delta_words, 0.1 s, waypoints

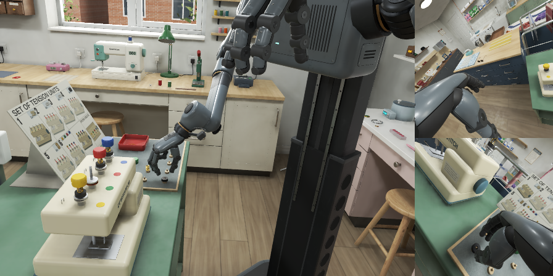R -112 537 946, -1 100 0, -96 -1 -29, 30, tips 17 24 123, 26 71 125, 6 71 125, -13 40 67. L 83 56 393, 0 100 0, 78 0 62, 96, tips 17 13 122, 29 -106 123, 6 -107 125, -18 -107 121. Camera 597, 2 40 92, 100 -6 0

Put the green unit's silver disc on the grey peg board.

R left 1 up 26 tipaway 0 close 1t500501500i500499500m500500500r500500500 L right 0 tipaway 0
